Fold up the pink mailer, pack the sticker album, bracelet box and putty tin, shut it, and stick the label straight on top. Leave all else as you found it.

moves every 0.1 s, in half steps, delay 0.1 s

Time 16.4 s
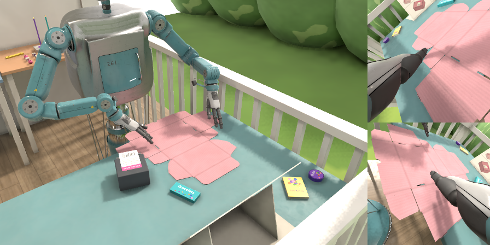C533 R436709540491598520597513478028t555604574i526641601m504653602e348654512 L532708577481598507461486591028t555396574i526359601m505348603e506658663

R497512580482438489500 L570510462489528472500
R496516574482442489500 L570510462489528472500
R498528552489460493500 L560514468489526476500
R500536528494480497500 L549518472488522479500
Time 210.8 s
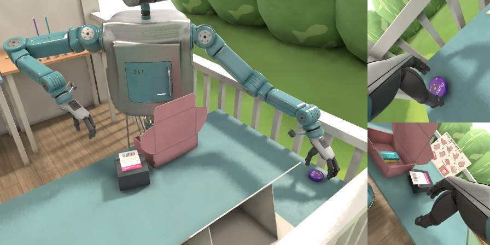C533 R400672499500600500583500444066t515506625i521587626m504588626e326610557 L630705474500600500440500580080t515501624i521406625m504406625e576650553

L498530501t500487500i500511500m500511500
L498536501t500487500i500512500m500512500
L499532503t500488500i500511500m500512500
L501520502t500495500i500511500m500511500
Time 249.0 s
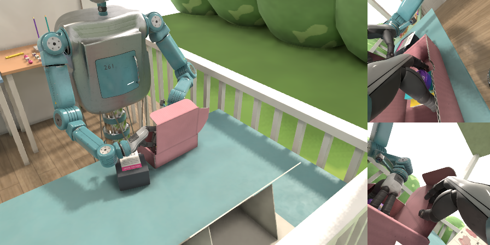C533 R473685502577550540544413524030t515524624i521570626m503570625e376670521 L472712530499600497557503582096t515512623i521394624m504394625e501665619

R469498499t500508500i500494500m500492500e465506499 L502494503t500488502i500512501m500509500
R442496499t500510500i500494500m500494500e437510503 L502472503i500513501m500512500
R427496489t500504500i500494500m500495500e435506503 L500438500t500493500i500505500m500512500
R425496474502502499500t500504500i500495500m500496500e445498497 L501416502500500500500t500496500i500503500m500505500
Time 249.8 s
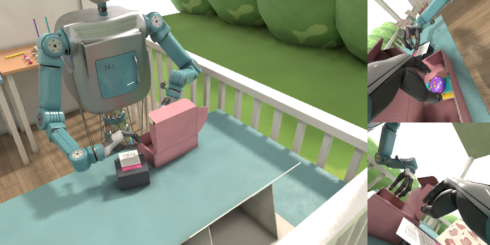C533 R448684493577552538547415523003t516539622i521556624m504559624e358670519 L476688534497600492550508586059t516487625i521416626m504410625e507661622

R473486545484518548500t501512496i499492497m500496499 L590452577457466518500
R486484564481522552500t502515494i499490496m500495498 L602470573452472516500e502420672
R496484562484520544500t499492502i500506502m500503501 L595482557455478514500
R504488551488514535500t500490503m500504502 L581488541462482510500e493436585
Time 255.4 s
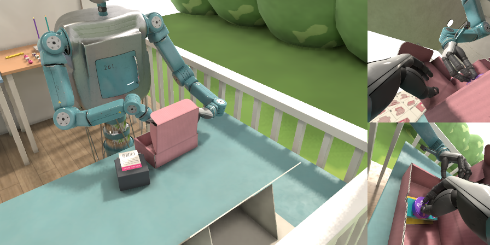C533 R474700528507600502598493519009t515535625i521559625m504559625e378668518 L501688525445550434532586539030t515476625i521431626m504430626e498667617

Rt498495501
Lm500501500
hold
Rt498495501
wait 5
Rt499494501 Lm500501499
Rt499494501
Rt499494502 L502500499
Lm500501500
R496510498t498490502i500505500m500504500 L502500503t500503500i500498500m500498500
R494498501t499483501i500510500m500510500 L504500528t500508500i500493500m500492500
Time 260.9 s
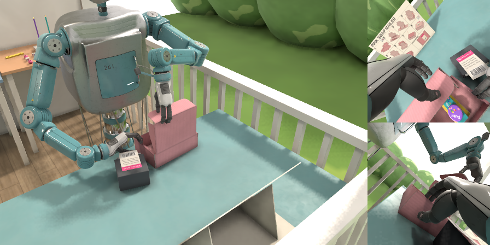C533 R445700510562566542555425537041t515519624i522576626m504576625e347664513 L476658502484597519461476589046t515484625i521424626m504423626e513622574

Ri499497499 L480538525493500495500t500499500
L472532536491500492500
Ri499497499 L467532542490500490500t499498500
L465534543483500487500
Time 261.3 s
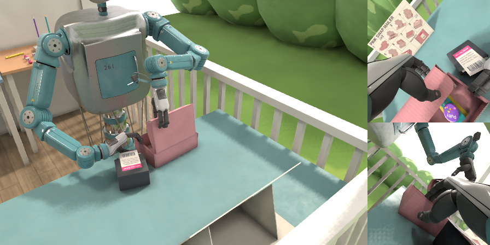C533 R445700510562566542555425537041t515519624i521575626m504575626e347664513 L472666507488598515460481590046t515484625i521423626m504423626e513628578

Rm500496499 L465540543481500483500
Ri500496500 L467542539480500481500
L473542534478500482500e494526513
L479540528481500483500t499496499
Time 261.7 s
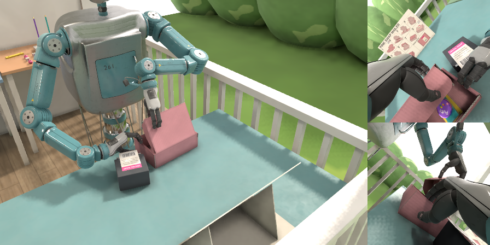C533 R445700510562566542555425537041t515519624i521575625m504575625e348665513 L465673515499600501458499591048t515485625i521422626m504423626e513635582

L483538523482500485500i500503499
L484540521483500487500t499495499
L487540517485500486500t500496500i500502500m500501500
L488540516485500486500t500493499i500503500m500502499
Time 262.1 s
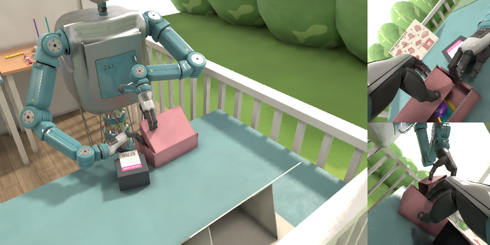C533 R445700510562566542555425537040t515519624i521575626m504575625e348664513 L461680520511598486459517590047t515485624i521422625m504423626e511640584

L491538512485500486500t501492499i500504500m500503499
Rm500496499 L495526507
Ri501496499
L502506499502500499500t500494500
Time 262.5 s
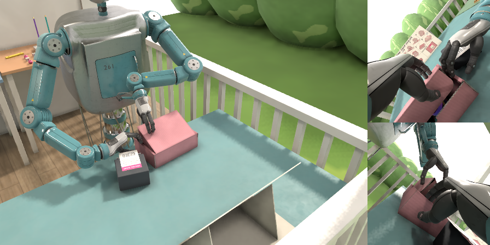C533 R445700510562566542555425537040t515519624i521574626m504575625e348664513 L459686522519595476461530587046t516484624i521422625m504424625e508645585

hold
hold
R495500496i500497500 L506510506509500511500t499494499
R490488490m500496500 L508516514516502521500e524492521
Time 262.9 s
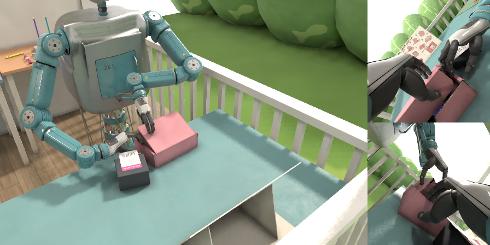C533 R445700510562566542555425537040t515519624i522574625m504574625e348664513 L459687522520595475462531587046t516484625i521422625m504424625e508645585

R483478482499498503500 L509518516524500521500t499496499i500503500m500502500
R478470478i499500500m499500500 L506518510527500519500t499498500i500502500m500501500
R464464465500500500500i499502500m500503500 L505520504528500516500i500501500
R451462459i500503500 L503518501528500512500t499499500
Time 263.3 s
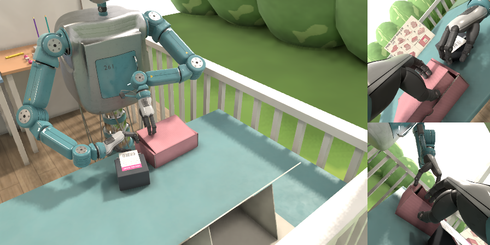C533 R442696507561567542555426538037t515519624i522571625m504571625e344662510 L459690525505599489459512590045t516483624i521423625m504424625e511644588

R450466462i500502500e464472481 L502518499525500511500
R462474469m500501500e475474484 L499516498522500510500t500499500
R480484481e488486491 L501510497513500506500t500501500m500499500
L500504500
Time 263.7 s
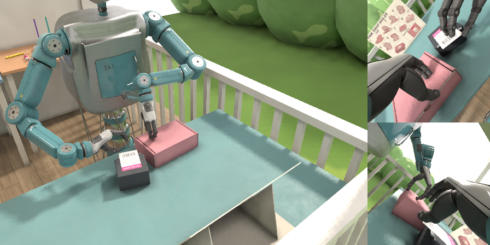C533 R432689499561567542555426538039t515519624i521574625m504574625e337657507 L459694526497600508459492591043t515482624i521423625m504424625e511643587

R500500500
hold
L500502500
hold
R497500499499502503500 L500500500t500498500i500502500m500502500
R488492491497512511500 L500486500t500496500m500501500
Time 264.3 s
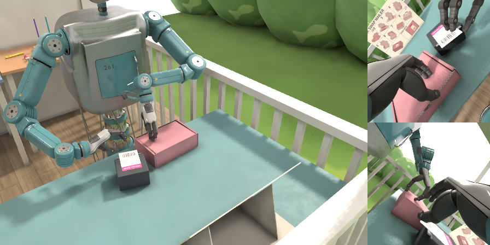C533 R432688498561567542555426538040t515519624i521574625m504574625e337656507 L459694526496599509459490591044t515483624i521423625m504423625e511643587

R477482481497522523500 L503466501t501488498i500507499m500503499
R471478477497526527500 L511448507500502500500t502480496i500512498m500506499e519472496
R471476477495528528500 L526444517500504500500t500503500i500500501m500501500e532464512
R471476477495528528500 L557456534497508499500i500495501m500499501e554464550
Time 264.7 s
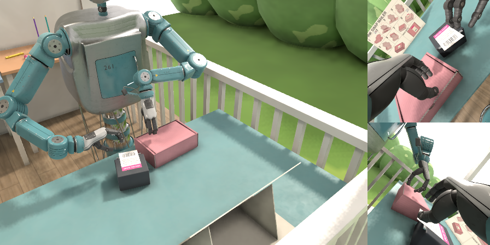C533 R427685495556576533570435531040t515519624i521574625m504574625e327649506 L460687527496599509460490591028t516471623i521430624m504427624e513640587

R471476477495528528500 L584470554496514498500t499512502e570462591
R474478478495528528500 L598478566497516499500e571456621
R474478478495528528500 L602480566497518499500e562448637
R473480476495528528500 L603482568497518499500e547442646
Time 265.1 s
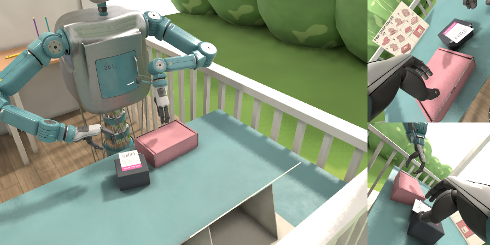C533 R421681489544588519587453516040t515519624i521574625m504574625e317633502 L476680537497600507468492594039t515480624i521426625m504426625e527632604

R473480476497528527500 L603480568495518499500e528440650
R474478475497528527500 L604480569495516499500e511432648
R474478475496528530500 L604480569497516499500
R474478475496528530500 L603482568497518499500
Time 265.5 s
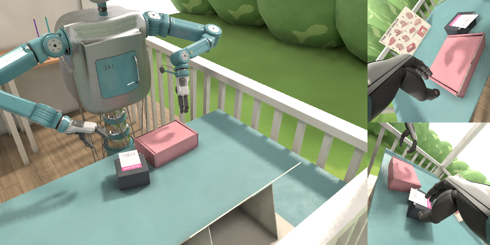C533 R414677484527596508596473498040t515519624i521574625m504574625e313618499 L499675552499600503481496598040t515481624i521425625m504426625e533619636

R473480474495530528500 L602482566496518500500
R473480474495530528500 L586484557496514500500
R474480475496526525500 L564486539497510499500
R484488484498516517500 L534494520
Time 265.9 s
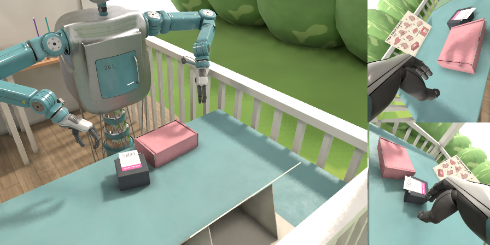C533 R408672478507600501597493478040t515519624i521574625m504574625e312612498 L519671565499600500493500600040t515481624i521425625m504426625e527607659

R494496494500506507500
L501500502
hold
L500500500
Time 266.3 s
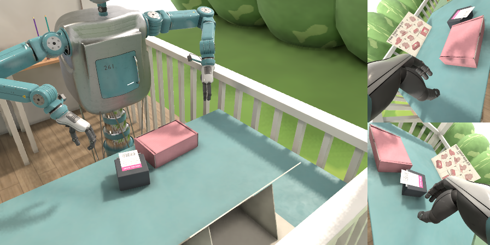C533 R405671476500600500596500471040t515519624i521574625m504574625e312612498 L524671568500600500495500600040t515481624i521425625m504426625e526606662

B499500500
B492504500
B479512499
B466519499
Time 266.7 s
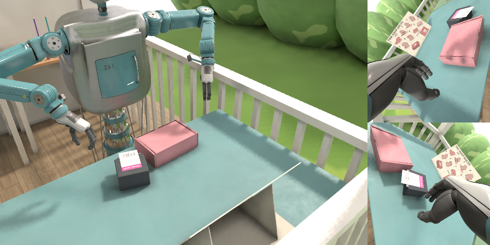C533 R405671478500600501596500471040t515519624i521574625m504574625e312612499 L524671570500600501495499600040t515481624i521425625m504426625e526606664

B460522499
B461521499
B469517499
B483510500
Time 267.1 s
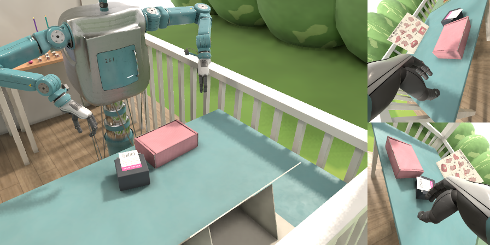C533 R401670498500600500596500471040t515519624i521574625m504574625e309612518 L520670590500600500495500600040t515481624i521425625m504426625e523606681

hold
hold
hold
hold
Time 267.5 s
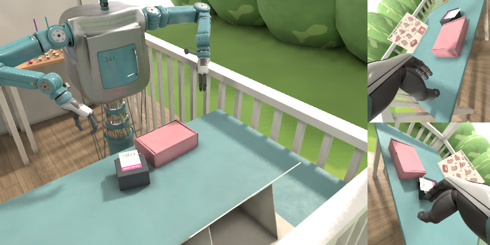C533 R401671500500600500596500471040t515519624i521574625m504574625e308612523 L520671592500600500495500600040t515481624i521425625m504426625e523606687

hold
hold
hold
R522502501487518489500t500502500i500499500
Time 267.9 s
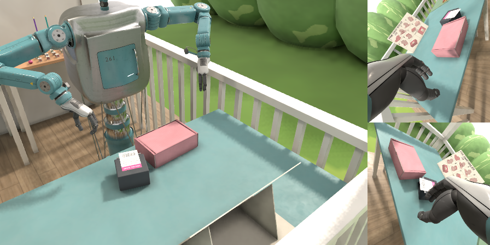C533 R401671500500600500596500471040t515519624i521574625m504574625e308612523 L520671592500600500495500600040t515481624i521425625m504426625e523606686

R545502502474534475500t500501500m500499500
R559502506469540467500t500506500i500497500m500498500e515576510
R563500505467542466500t501514497i500492498m500495499e528624521
R564500503466546464500t500501500i500500501m500500501
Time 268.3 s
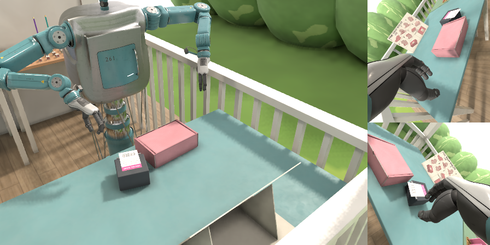C533 R411671500515597481584478451034t515523624i521572625m504573625e310620523 L520671592500600500495500600040t515481624i521425625m504426625e523606686

R563500501466548464500t500496501i500502501m500500501
R564502503464548465500
R566506503464548465500
R564512503465546467500e606612593
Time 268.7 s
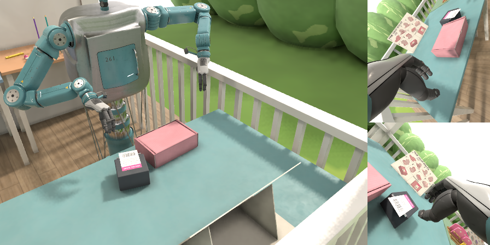C533 R425671499527583451554445437034t516522625i521572626m504572626e324653535 L520670592500600500495500600040t515481624i521425625m504426625e523606686

R558520504469542469500e600578583
R547530505475532477500
R535540505481522483500
R520552502488512491500
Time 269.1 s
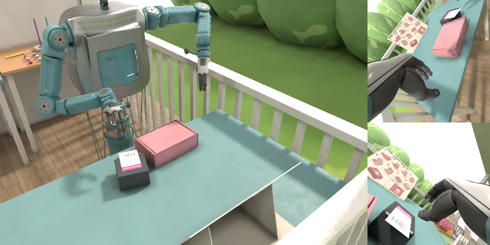C533 R437675499525565428524424439035t516522625i521572626m504572626e344672552 L520671592500600500495500600040t515481624i521425625m504426625e523606686

R508560502495506496500
R503558501
R500550500
R500530500
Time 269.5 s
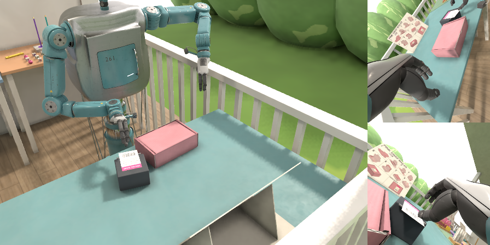C533 R439687499524561425518421441035t516522625i521572626m504572626e349674557 L520671592500600500495500600040t515481624i521425625m504426625e523606686

R500512500
hold
hold
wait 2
R499498498
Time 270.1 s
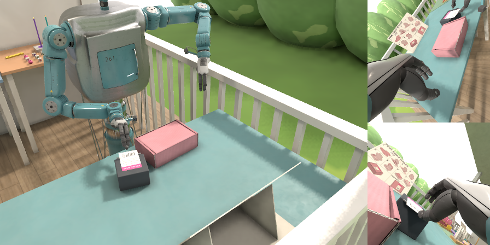C533 R439690499524562425519421441035t516522625i521572626m504572626e350674558 L520671592500600500495500600040t515481624i521425625m504426625e523606686

hold
hold
R501514497t500503500i500497500m500497500
R501528495t500505499i500497499m500498499
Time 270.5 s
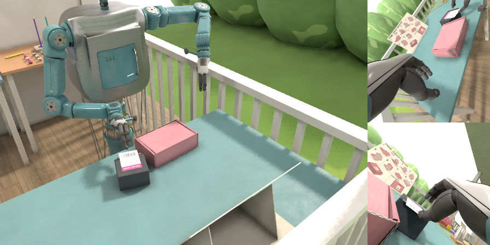C533 R439690499524562425518421441035t516522625i521572626m504572626e349674558 L520671592500600500495500600040t515481624i521425625m504426625e523606686

R504528491t500512497i500492498m500496498
R505520488t499501500i500498500m500498500
R504512484
R504504484
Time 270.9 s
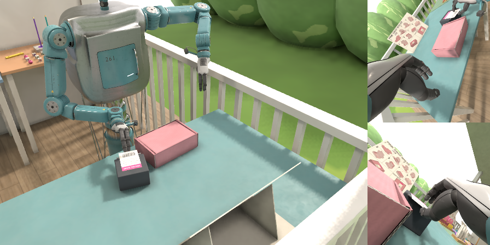C533 R439695497524562425519421441024t515529624i521567625m504568625e351674557 L520671592500600500495500600040t515481624i521425625m504426625e523606686

R503500489t500498500i500501500
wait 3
Rt500502500i500498500m500497500
Rt500504500i500496500m500494500
Rt500504500i500496500
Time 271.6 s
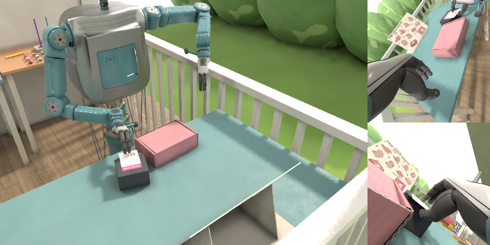C533 R440695495524562425518421441027t515526624i521568625m504567626e352674556 L520671592500600500495500600040t515481624i521425625m504426625e523606686

Rt500504500i500495500m500494500
Rt500504500i500495500m500494500
Ri500495500m500494500
Rt500503500i500495500m500494499
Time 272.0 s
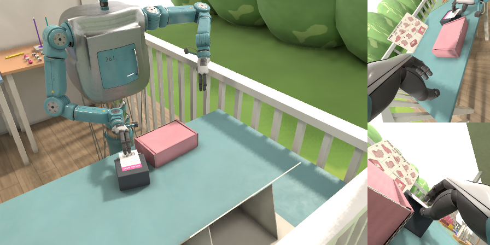C533 R440695495524562425519421441015t515531624i521562625m504560626e352674556 L520671592500600500495500600040t515481624i521425625m504426625e523606686

Rt500504500i500495500m500494499
Rt500504500i500495500m500495500
Rt500504500i500495500m500496500
Rt500504500i500495500m500501500
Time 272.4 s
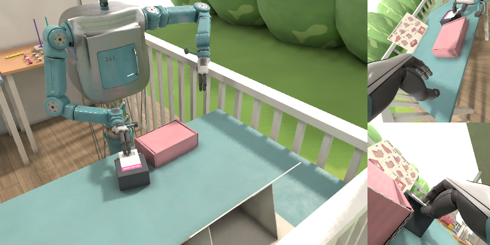C533 R440695495524562425519421441005t515535624i521556626m504553625e352674556 L520671592500600500495500600040t515481624i521425625m504426625e523606686

Rt501507498i500495498m500497498
Rt502522491i499487493m501492495
Rt505534482i498478488m501486493
Rt505534480i498477486m501484491
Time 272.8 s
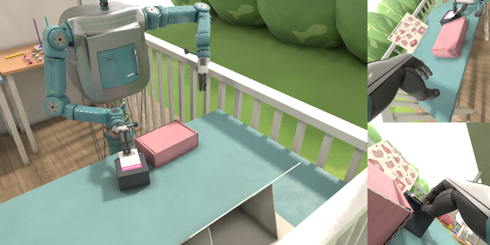C533 R440695495524561425518421441000t515539623i521552625m504553625e352674556 L520671592500600500495500600040t515481624i521425625m504426625e523606686

Ri498477487
R501506502t504532482i498477487m500484491
hold
hold
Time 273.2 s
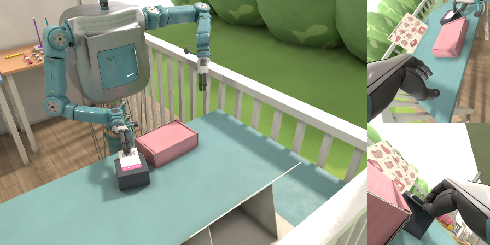C533 R440695494524561424518421442000t516541622i521551624m505552625e352674556 L520671592500600500495500600040t515481624i521425625m504426625e523606686

Rm500484491
hold
hold
hold
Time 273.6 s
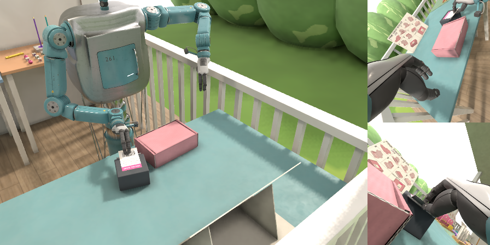C533 R440695494524561424518421442000t515541623i521551624m504552625e352674556 L520671592500600500495500600040t515481624i521425625m504426625e523606686

R499496503e496498493
R498484501
R500470500
R502458499
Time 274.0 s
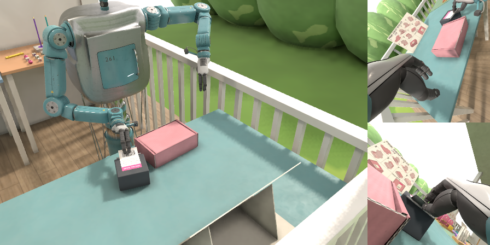C533 R440693494524561425519421441000t515542622i521551624m503551624e351674555 L520671592500600500495500600040t515481624i521425625m504426625e523606686

R501446495
R502436492
R501422495
R502412499e505494481
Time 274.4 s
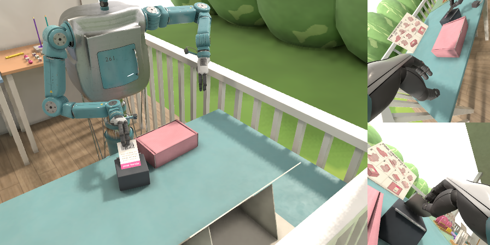C533 R440682493524562425519421441000t515542622i521551624m503550624e351673554 L520671592500600500495500600040t515481624i521425625m504426625e523606686

R500420500
R500440500
R500466500
hold
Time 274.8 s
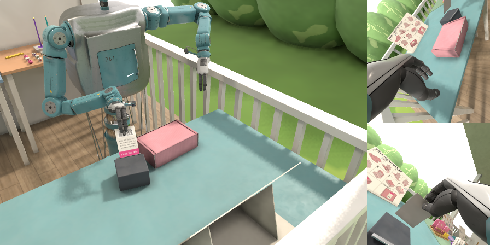C533 R440666493524562425519421441000t515542622i521551624m503550624e353672550 L520671592500600500495500600040t515481624i521425625m504426625e523606686

hold
hold
R524502521498492501500
R546504545498482501500
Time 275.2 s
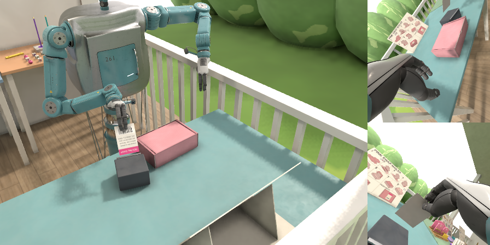C533 R440664493524562425519421441000t515542622i521551624m503550624e353672550 L520671592500600500495500600040t515481624i521425625m504426625e523606686

R571506568498474501500e527506507
R588508581499470503500e539506508
R596508588499466503500e547504510
R595508589499466503500e546502513
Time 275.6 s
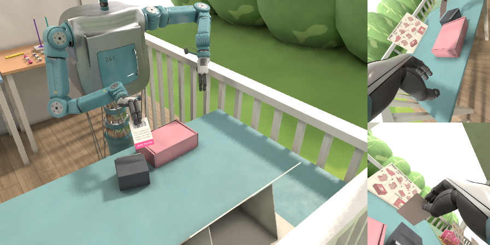C533 R455666507535561429529421446000t515542622i521551624m503550624e359674552 L520671592500600500495500600040t515481624i521425625m504426625e523606686

R583512581499470503500e543502510
R570520566499474503500
R543538540498482501500
R516552516500492500500
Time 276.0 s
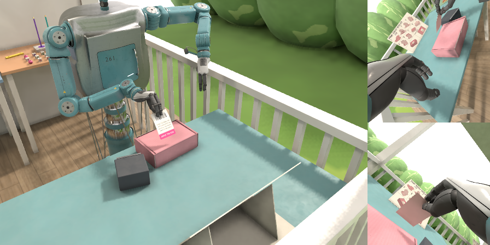C533 R474668524548562438542421455000t515542622i521551624m503550624e369674555 L520671592500600500495500600040t515481624i521425625m504426625e523606686

R501550506
R498538504t504531483m502485491
R492532509
R486532515
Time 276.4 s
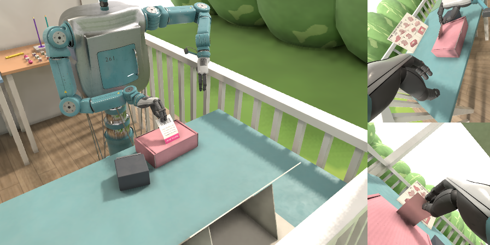C533 R476678527550562439544421456000t516542622i521551624m504550624e368675557 L520670592500600500495500600040t515481624i521425625m504426625e523606686

R483534519
R485538518
R488536516e490500503
R493532511
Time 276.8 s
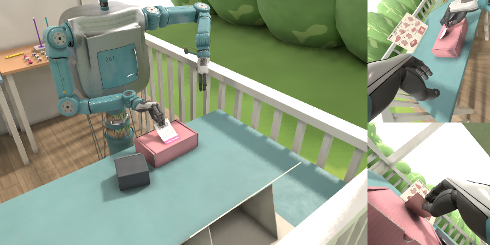C533 R473685530551562440544421456000t516542622i521551624m504550624e364676560 L520670592500600500495500600040t515481624i521425625m504426625e523606686

R495528507
R496526505
R498514504
hold
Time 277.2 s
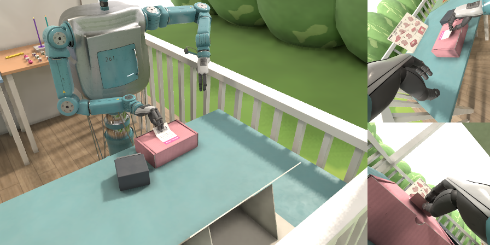C533 R471692532551561439544421457000t516542622i521551624m504550624e364676560 L520671592500600500495500600040t515481624i521425625m504426625e523606686

hold
R500500500
R500500500503500501500t502524488i498482491m501488493
R504492495512500509500t500508497i499494498m500496498
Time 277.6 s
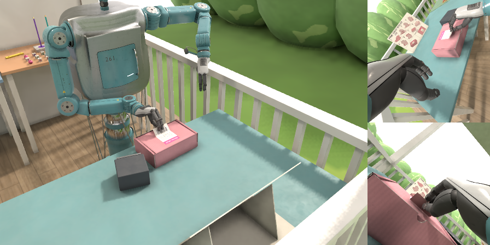C533 R471693532550562440544421456000t516542622i521551624m504550624e364676560 L520671592500600500495500600040t515481624i521425625m504426625e523606686

R508486491522502518500t500499500i500501500m499500500
R510486490526502522500t500499500i500501500m499501500
R508492491526500522500t500499500i500502500m500502500
R508494491526500522500t500498500i500502500m500503500
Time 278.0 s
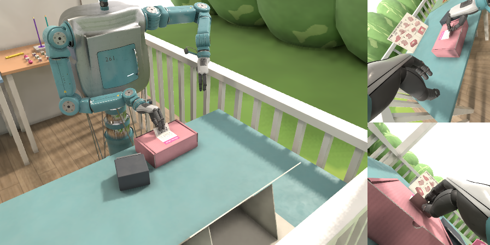C533 R472691531541576450552435444000t515540623i521553625m504551625e366676561 L520671592500600500495500600040t515481624i521425625m504426625e523606686

R510494490526500522500t500494500i500506500m500507500
R510498490527500524500t500485501i500512500m500514500
R508500491527502524500t500478501i500517501m500518501
R508502491527502524500t500475501i500515501m500515501e544486480
